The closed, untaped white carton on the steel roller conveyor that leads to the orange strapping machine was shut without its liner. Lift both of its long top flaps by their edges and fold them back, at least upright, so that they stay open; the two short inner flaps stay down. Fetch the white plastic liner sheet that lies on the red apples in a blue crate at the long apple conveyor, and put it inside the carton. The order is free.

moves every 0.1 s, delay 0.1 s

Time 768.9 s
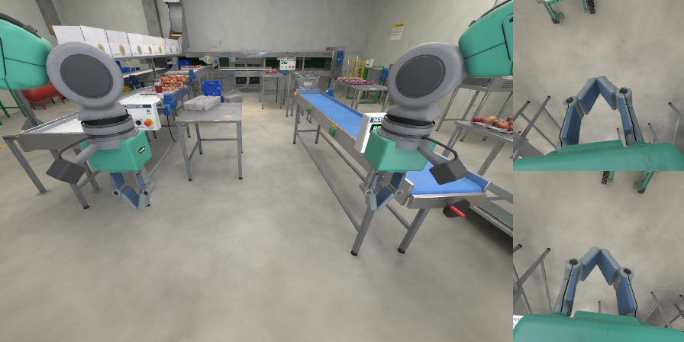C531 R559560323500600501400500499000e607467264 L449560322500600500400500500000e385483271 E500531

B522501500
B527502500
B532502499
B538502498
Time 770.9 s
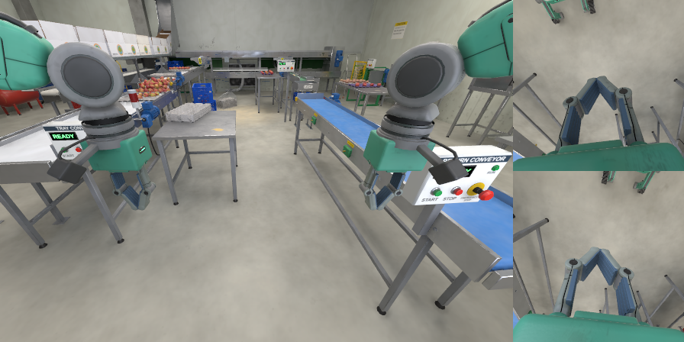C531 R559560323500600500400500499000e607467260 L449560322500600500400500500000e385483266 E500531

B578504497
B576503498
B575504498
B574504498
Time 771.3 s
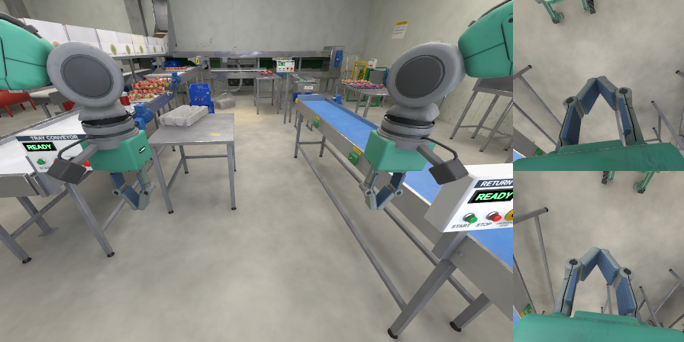C531 R559560323500600500400500499000e607467260 L449560322500600500400500500000e385483266 E500531

B571504497
B568503498
B565503498
B561503498
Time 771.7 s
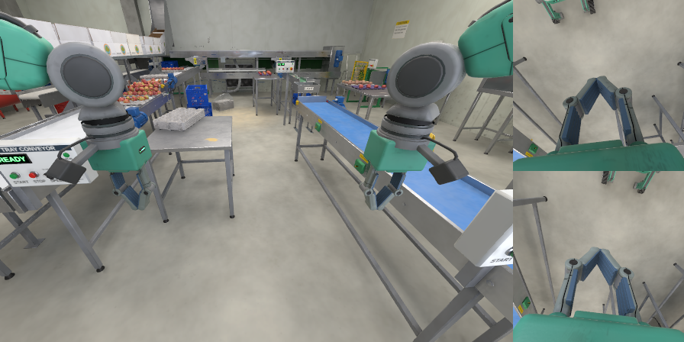C531 R559560323500600500400500499000e607467260 L449560322500600500400500500000e385483267 E500531

B557503498
B554502498
B550502499
B545502499
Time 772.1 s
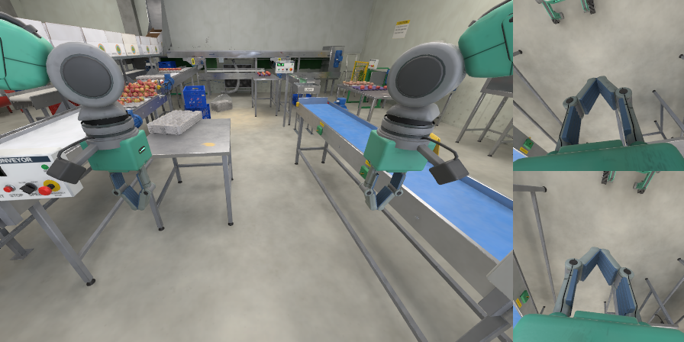C531 R559560323500600500400500499000e607467261 L449560322500600500400500500000e385483267 E500531

B539502499
B534502499
B529502499
B523502499
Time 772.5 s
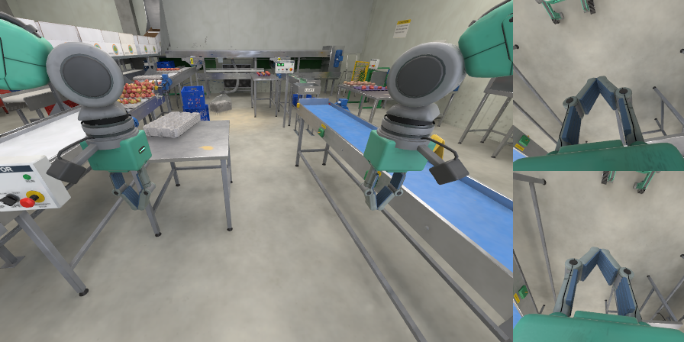C531 R559560323500600500400500499000e607467262 L449560322500600500400500500000e385483268 E500531

B517501499
B512500500
B507500500
hold
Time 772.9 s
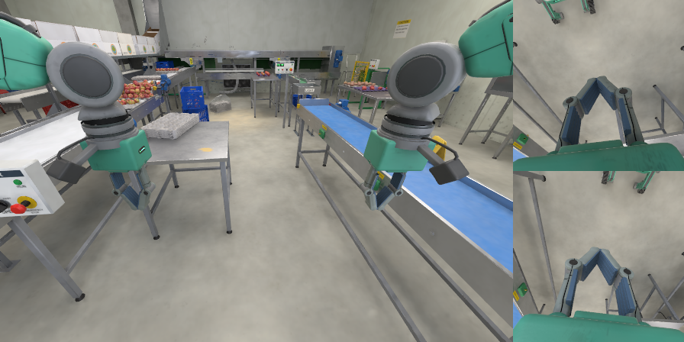C531 R559560323500600500400500499000e607467263 L449560322500600500400500500000e385483270 E500531

B503499500
B507498500
B513497500
B517497500
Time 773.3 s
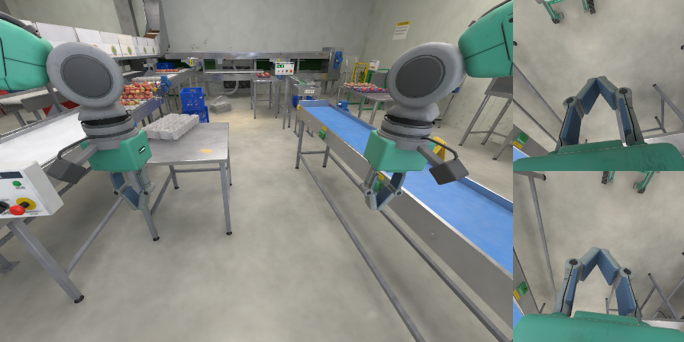C531 R559560323500600501400500499000e607467264 L449560322500600500400500500000e385483271 E500531

B521496500
B524495500
B528494500
B532493500
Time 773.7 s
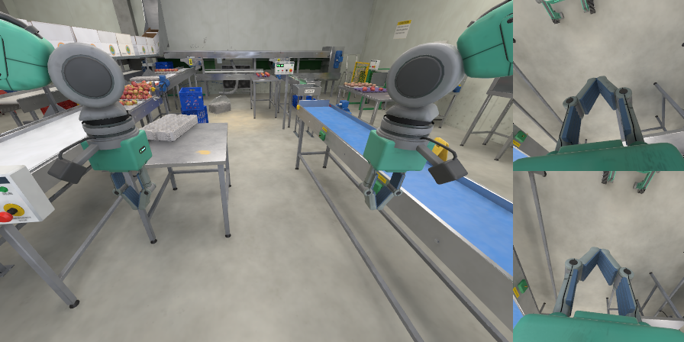C531 R559560323500600500400500499000e607467263 L449560322500600500400500500000e385483269 E500531

B536492500
B540491500
B544491500
B547490500
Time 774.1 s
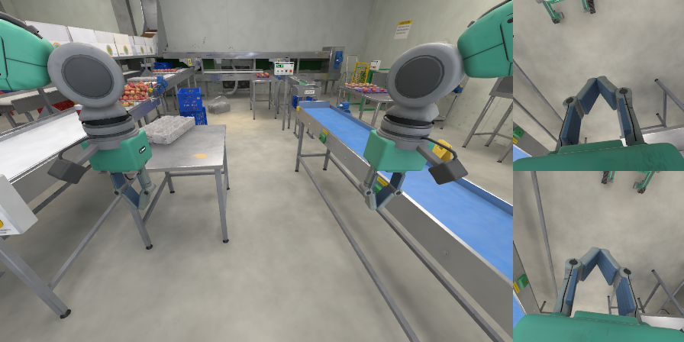C531 R559560323500600500400500499000e607467262 L449560322500600500400500500000e385483269 E500531

B550489500
B553489500
B557488500
B560487500
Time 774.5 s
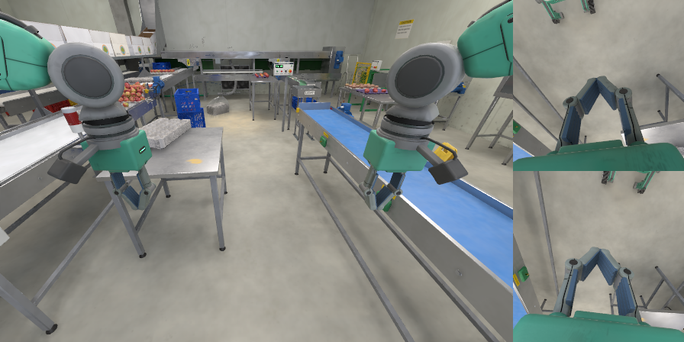C531 R559560323500600500400500499000e607467261 L449560322500600500400500500000e385483268 E500531

B562487500
B564487500
B567486500
B569485501
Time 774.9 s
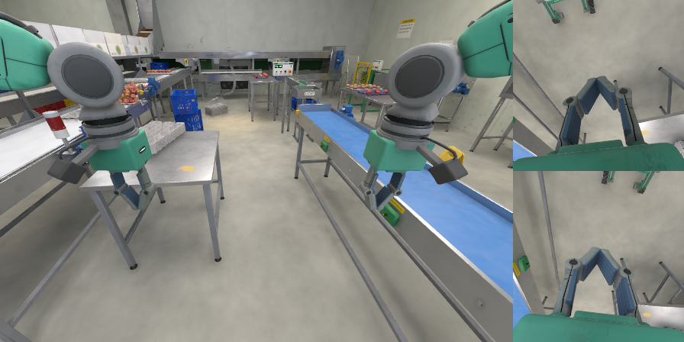C531 R559560323500600500400500499000e606467261 L449560322500600500400500500000e384483267 E500531

B571485501
B573484500
B575484500
B576484500
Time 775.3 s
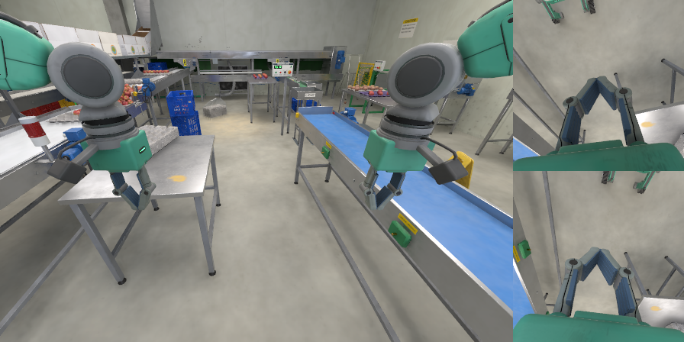C531 R559560323500600500400500499000e607467260 L449560322500600500400500500000e384483267 E500531

B576484500
B578483500
B579483500
B579483500
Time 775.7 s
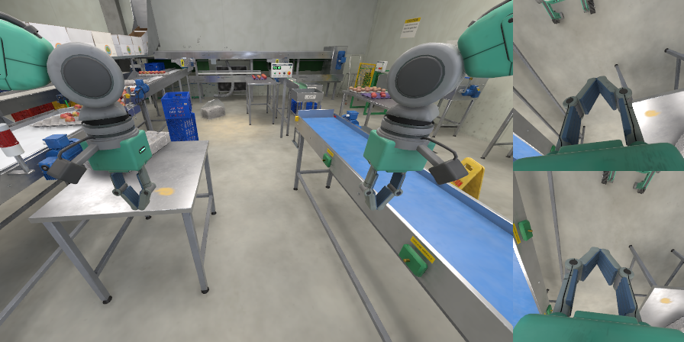C531 R559560323500600500400500499000e607467260 L449560322500600500400500500000e384483267 E500531

B579483500
B580483500
B579483500
B579483500
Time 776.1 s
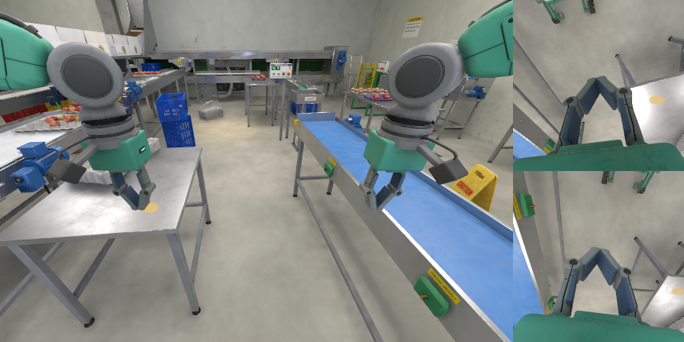C531 R559560323500600500400500499000e606467260 L449560322500600500400500500000e384483266 E500531

B578483500
B578484500
B576484500
B575484500
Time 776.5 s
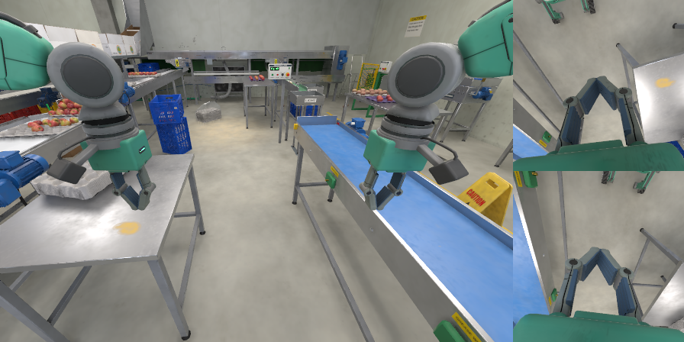C531 R559560323500600500400500499000e606467260 L449560322500600500400500500000e384483266 E500531

B573484501
B572485501
B570485500
B568485500
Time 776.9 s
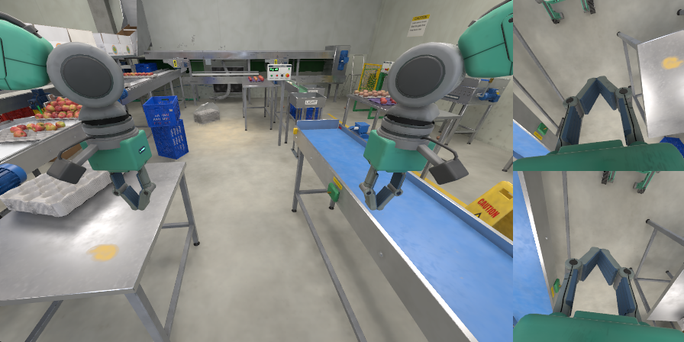C531 R559560323500600500400500499000e606467260 L449560322500600500400500500000e384483267 E500531

B566486500
B564487500
B561487500
B558488500
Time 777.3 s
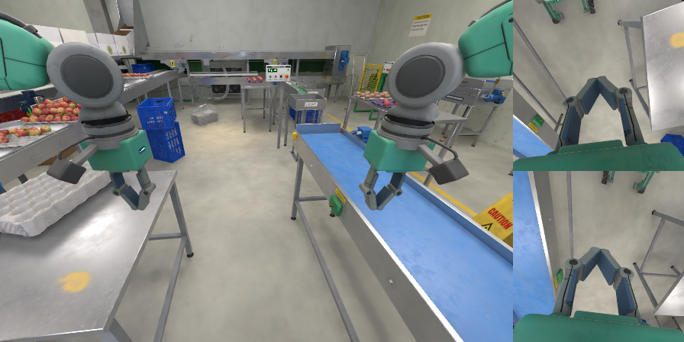C531 R559560323500600500400500499000e606467260 L449560322500600500400500500000e384483267 E500531

B554488500
B552489500
B548489500
B546491500
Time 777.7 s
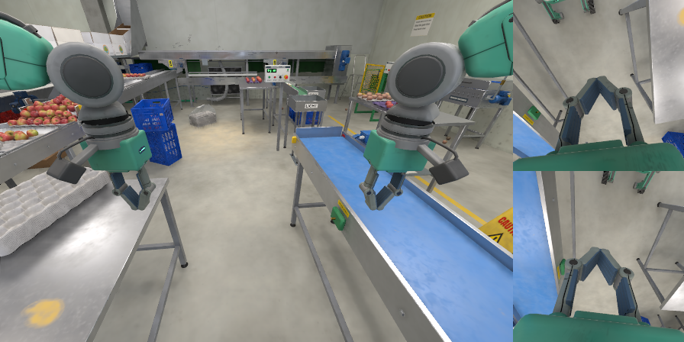C531 R559560323500600500400500499000e607467261 L449560322500600500400500500000e384483268 E500531

B542491500
B538492500
B534492500
B531494500
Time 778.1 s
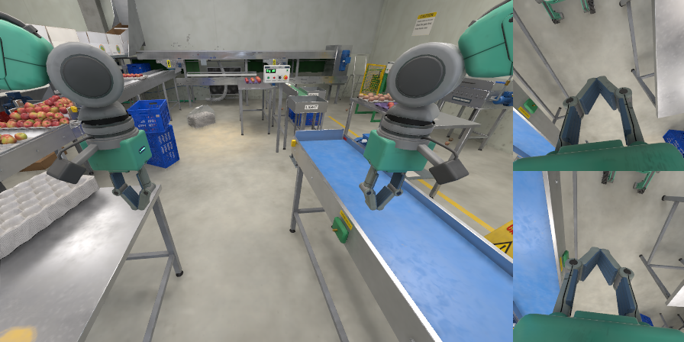C531 R559560323500600500400500499000e607467261 L449560322500600500400500500000e384483268 E500531

B527494500
B522495500
B518496500
B515497500
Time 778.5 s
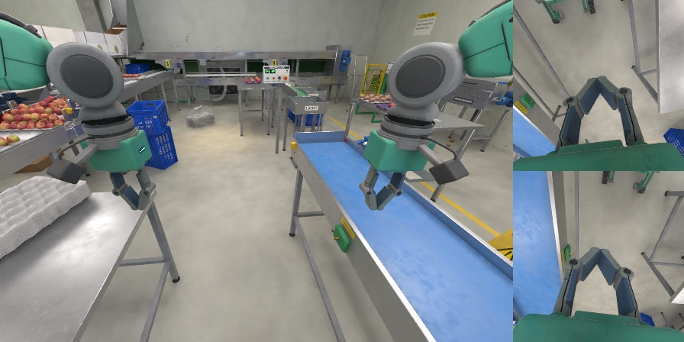C531 R559560323500600500400500499000e607467262 L449560322500600500400500500000e385483269 E500531

B511498500
B506499500
B502500500
B503500501
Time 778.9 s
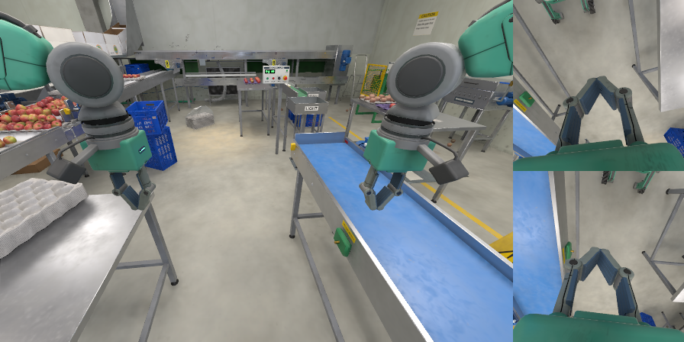C531 R559560323499600500400499499000e607467263 L449560322500600500400500500000e385483270 E500531

B508500501
B514500501
B519500502
B525500502
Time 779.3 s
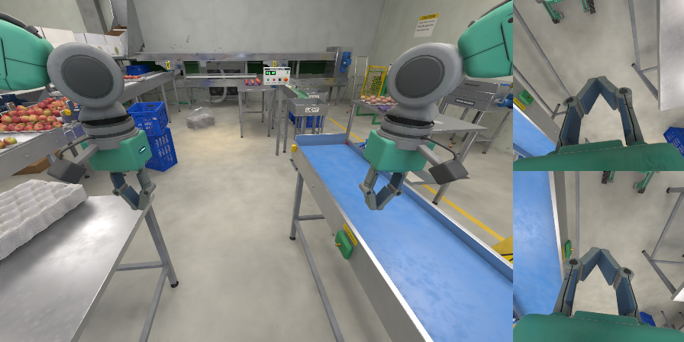C531 R559560323500600501400500499000e607467263 L449560322500600500400500500000e385483270 E500531

B530500503
B535500503
B540501504
B545501504
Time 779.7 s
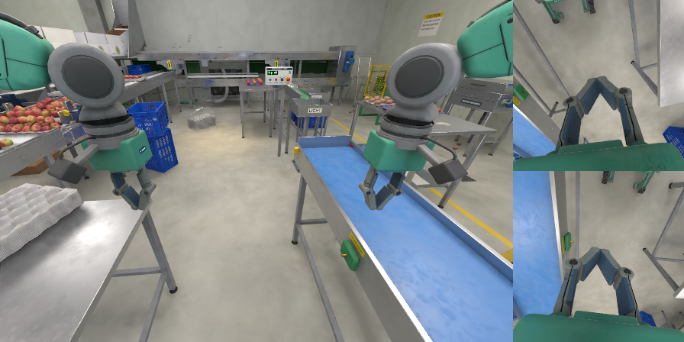C531 R559560323500600500400500499000e607467262 L449560322500600500400500500000e385483269 E500531

B549501505
B553500505
B557500505
B561501505
